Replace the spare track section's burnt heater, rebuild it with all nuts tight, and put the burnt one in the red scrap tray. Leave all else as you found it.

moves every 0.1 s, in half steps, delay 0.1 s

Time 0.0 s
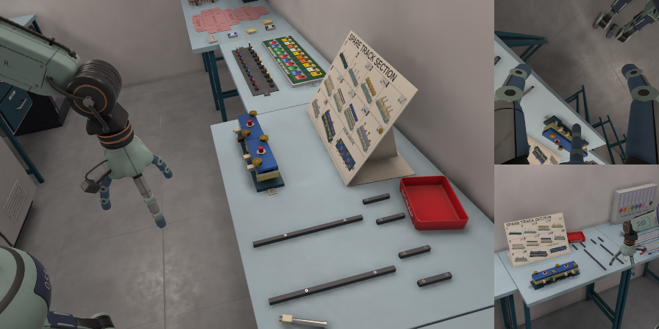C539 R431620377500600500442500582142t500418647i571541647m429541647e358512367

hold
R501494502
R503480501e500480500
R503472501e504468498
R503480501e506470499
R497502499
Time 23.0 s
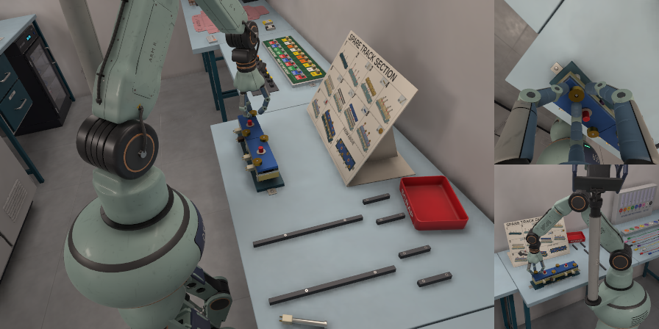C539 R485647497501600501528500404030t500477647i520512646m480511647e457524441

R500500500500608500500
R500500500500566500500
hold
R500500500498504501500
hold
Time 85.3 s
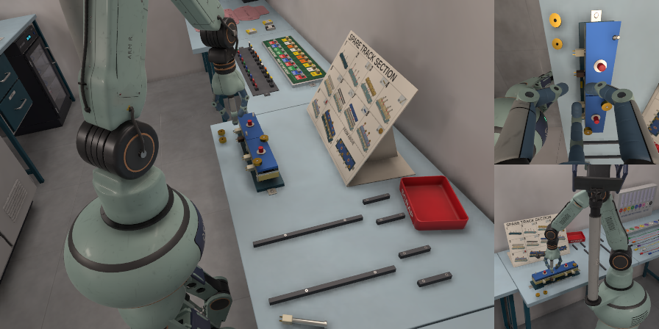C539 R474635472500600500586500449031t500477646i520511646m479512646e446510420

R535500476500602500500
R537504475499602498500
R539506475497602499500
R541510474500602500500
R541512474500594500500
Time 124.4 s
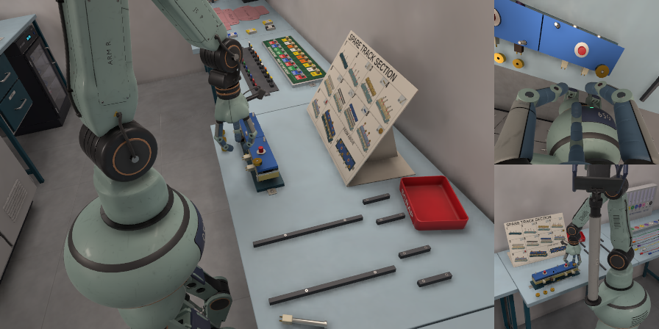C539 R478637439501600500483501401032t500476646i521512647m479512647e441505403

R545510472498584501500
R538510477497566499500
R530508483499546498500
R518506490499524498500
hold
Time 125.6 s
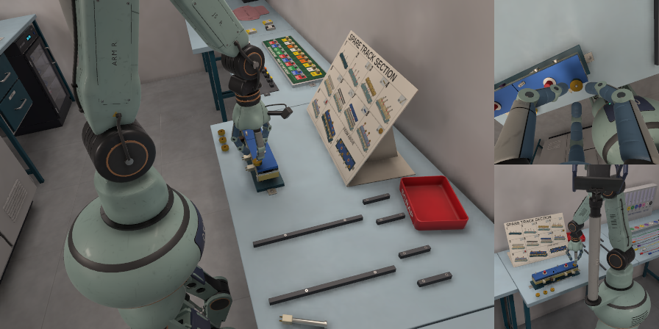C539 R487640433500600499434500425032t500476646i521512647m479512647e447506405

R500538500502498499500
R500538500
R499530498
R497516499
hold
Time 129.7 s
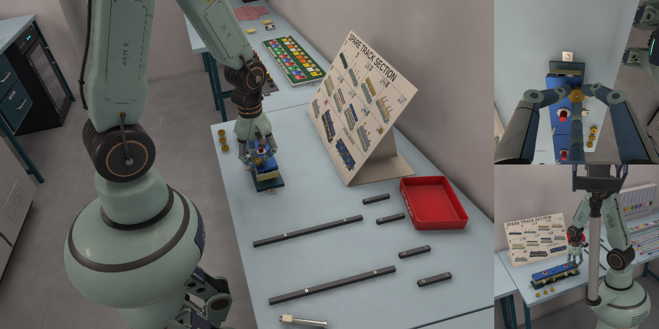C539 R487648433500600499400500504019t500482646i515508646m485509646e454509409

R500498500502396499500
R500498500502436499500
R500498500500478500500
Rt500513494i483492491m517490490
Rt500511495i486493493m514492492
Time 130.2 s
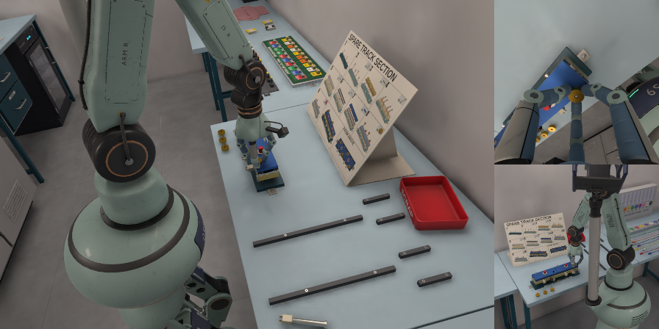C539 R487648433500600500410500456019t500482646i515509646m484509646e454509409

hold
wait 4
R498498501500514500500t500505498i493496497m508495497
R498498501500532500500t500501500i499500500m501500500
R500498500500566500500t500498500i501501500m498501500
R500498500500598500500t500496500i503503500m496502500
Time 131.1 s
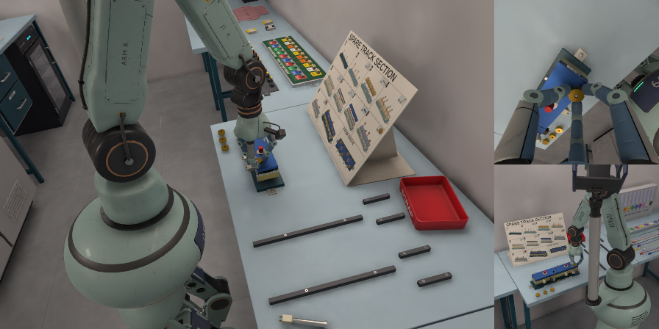C539 R487647433500600500402500482022t500481647i517509647m484510647e453509409

R500498500500614500500i502502499
R500500500500616500500t500498500
R500500500500616500500i502501500
R500500500500618500500
R500500500500616500500t500499500
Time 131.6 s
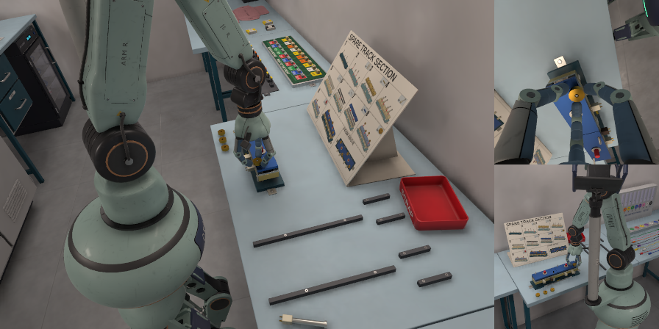C539 R487647433500600500439500579029t500478647i519511647m480512647e453509409

R500500500498616501500
R500500500498616501500
R500500500500616500500
R500500500502616499500
R500500500500614500500
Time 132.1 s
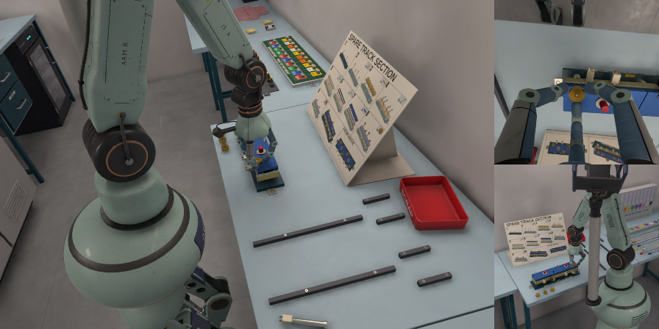C539 R487647433500600500543500590030t500477647i520511647m480512647e453509409

R500500500500618500500
R500500500500618500500
R500500500500614500500
R500500500500614500500
R500500500500616500500
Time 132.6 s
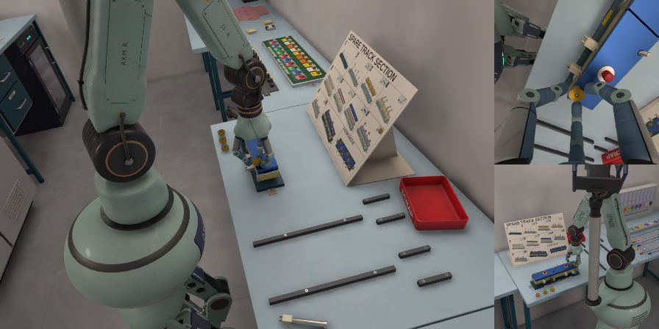C539 R487647433500600500600500502030t500477647i520511647m480512647e453509408

R500500500500616500500
R500500500500618500500
R500500500500614500500
R500500500500616500500
R500500500500618500500
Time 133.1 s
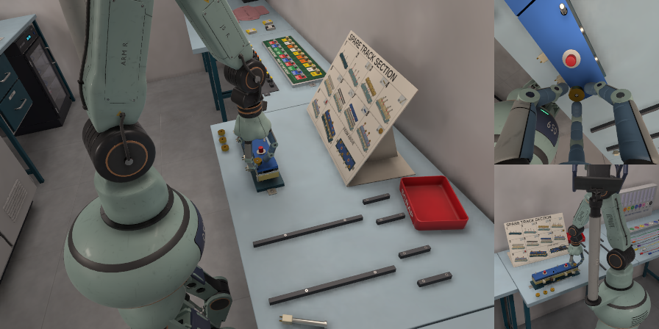C539 R487647433500600500547500412030t500477647i520511647m480512647e453509408

R500500500500616500500
R500500500500614500500
R500500500500616500500
R500500500498608501500
R500500500498566501500
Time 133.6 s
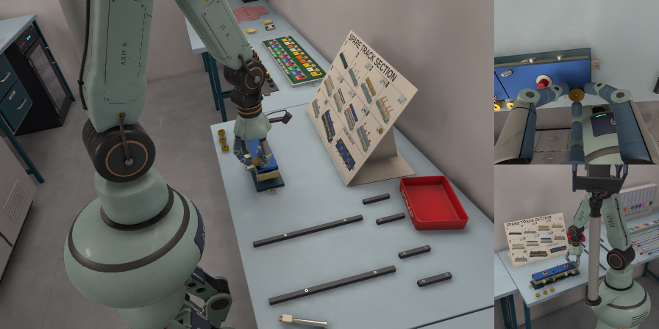C539 R487647433500600500444500417030t500477647i520511647m480512647e453509408

R500500500499524498500
hold
R500500500500500500500
hold
Rt500505500i495498500m505497500
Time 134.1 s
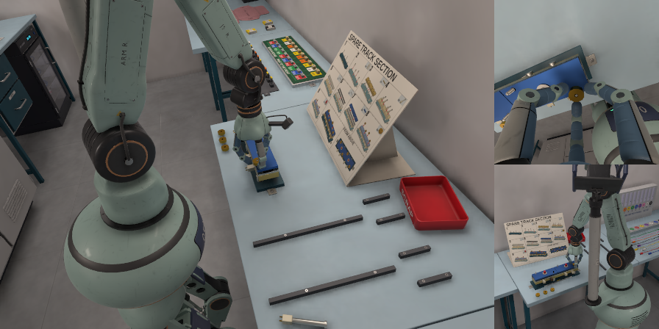C539 R487647433501600500436500424030t500477647i520511647m480512647e453509409

R500500500500498500500
Rt500505500i495497500
R500500500500494500500t500505500m501499500
R500500500500488500500t500505498i492495496m508495496
R500500500500472500500t500511494i485491491m516491491
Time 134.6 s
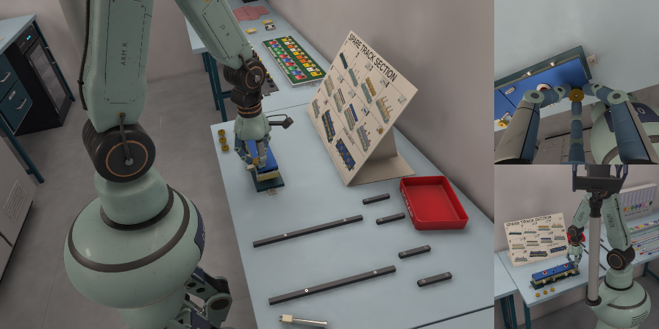C539 R487647433501600500440500420021t500482647i516510647m483510647e453509408

R498500501500452500500t500513493i482489489m519489489
R498500501500422500500t500511495i486491492m515492492
R500500500500400500500t500511495i485491492m516492492
R500498500500388500500t500513494i483490490m517490490
R498498501500386500500t500514493i481489489m519489489
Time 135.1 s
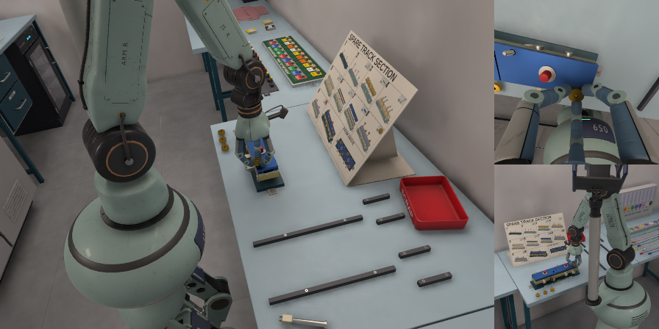C539 R487647433501600500513500401019t500482646i515509647m485509646e453509409

R498500501500388500500t500515492i480488488m520489488
R500500500501386502500
R499498498501388502500
R499498498500388500500
R499498498500386500500
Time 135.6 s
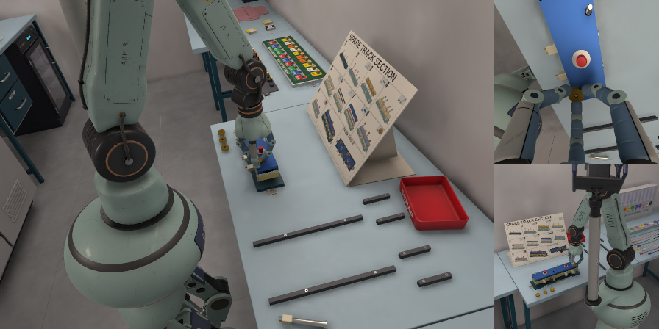C539 R487647434500600500593500463019t500483646i515509646m485509646e453509408

R499498498500386500500
R499498498500384500500
R499498498500384500500
R499498498500388500500
R499498498500386500500
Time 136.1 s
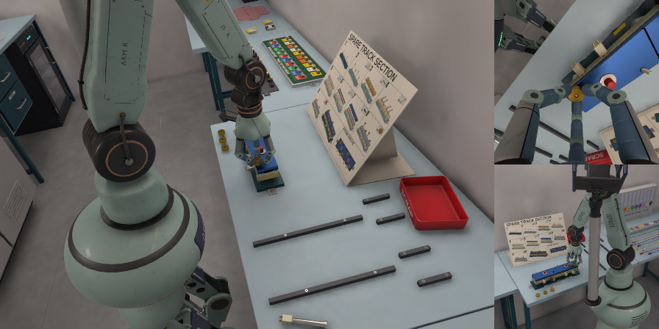C539 R487647434500600500576500565019t500483646i515509646m485509646e453509408

R499498498500386500500
R502498499500384500500
R502498499500386500500
R502498499500388500500
R502498499500386500500
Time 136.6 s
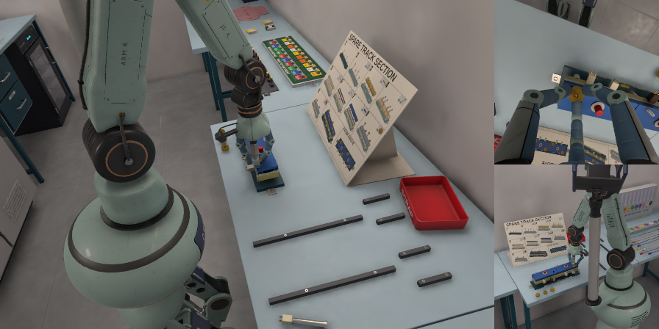C539 R487647433500600500478500598019t500483646i515509646m485509646e453509409

R500498500500386500500
R500498500499388498500
R502498499499388498500
R500498500500388500500
R500498500500386500500
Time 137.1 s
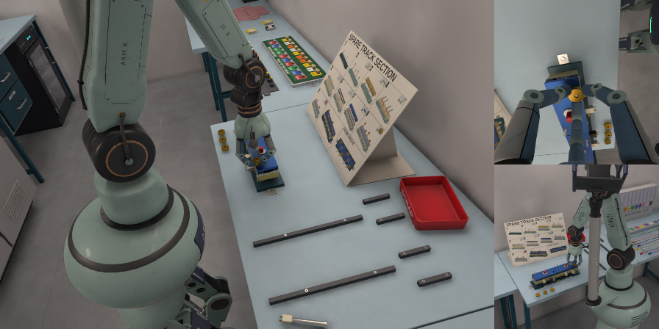C539 R487647433500600500404500527019t500483646i515509646m485509646e453509409

R500498500500386500500
R500498500500394500500
R500498500500434500500
R500498500500476500500
hold
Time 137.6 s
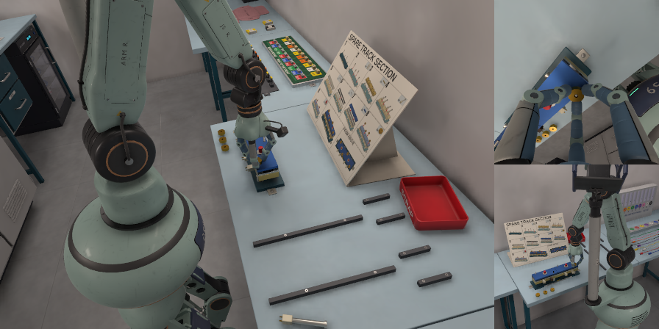C539 R487647433500600500410500456019t500483646i515509646m485509646e453509409

hold
R500498500500514500500t500511495i485491492m515491492
R500498500500534500500t500504499i495497498m505497498
R500498500500568500500t500499500i501501500m499500500
R500498500500598500500t500497500i502502500m497501500
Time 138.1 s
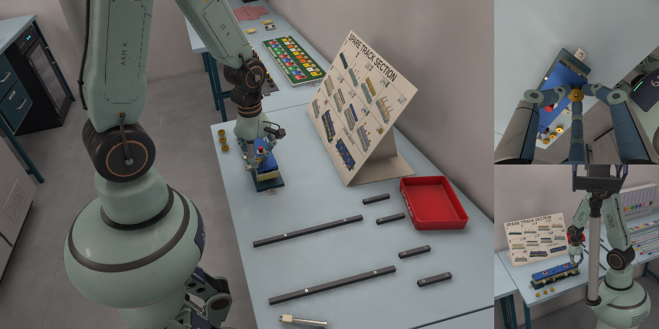C539 R487647433500600500402500482021t500481647i516509647m484510647e453509408

R500500500500612500500t500496499i503502499m497501499
R500500500500616500500
R500500500500618500500t500499500m498501500
R500500500500618500500
R500500500500616500500t500500501
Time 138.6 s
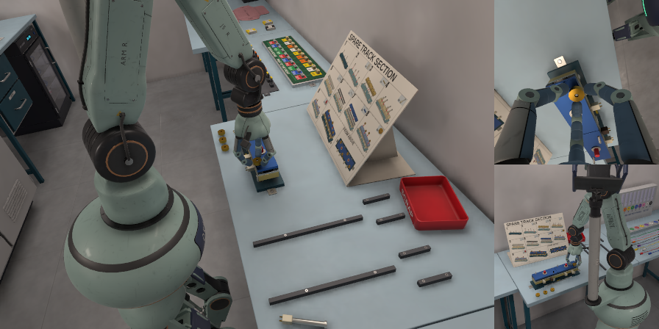C539 R487647433500600500439500580028t500478646i519511646m481512646e453509408

R500500500498614501500t500499500m499500500
R500500500498616501500t500499500i501501500
R500500500500616500500
R500500500500616500500
R500500500500616500500
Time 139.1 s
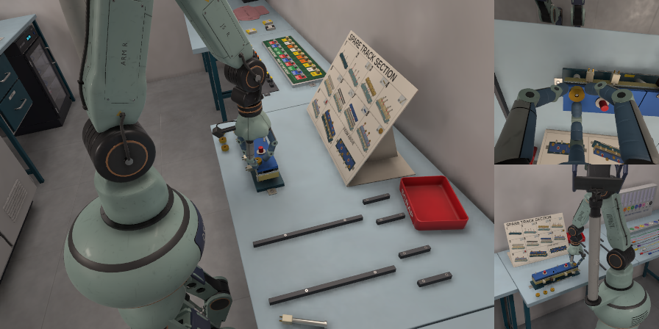C539 R487647433499600500543500590030t500477646i520512646m480512646e453509408

R500500500500616500500
R500500500500616500500
R500500500500616500500
R500500500500618500500
R500500500500618500500
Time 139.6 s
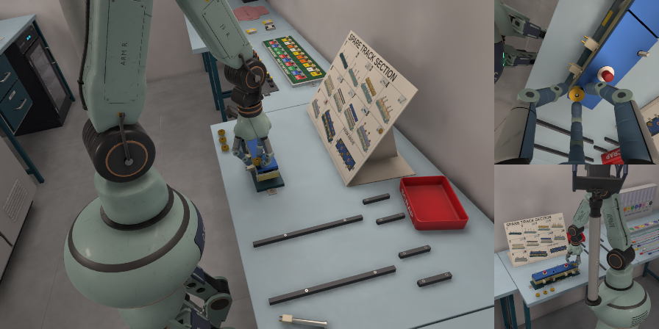C539 R487647433500600500600500502030t500477646i520512646m480512646e453509408

R500500500500616500500
R500500500500618500500
R500500500500616500500
R500500500500616500500
R500500500500616500500
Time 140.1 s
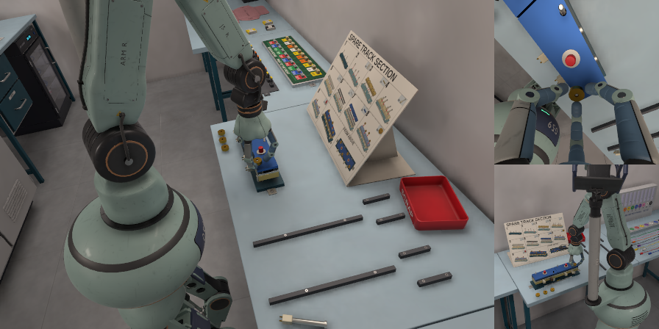C539 R487647433500600501547501412030t500477646i520512646m480512646e453509408

R500500500498616501500
R500500500498616501500
R500500500499616498500
R500500500499608498500
R500500500500566500500
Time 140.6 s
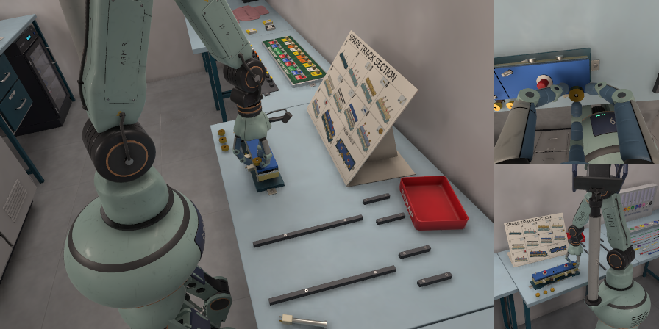C539 R487647433501600500444500417030t500477646i520512646m480512646e453509408

R500500500500524500500
hold
hold
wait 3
R500502500
hold
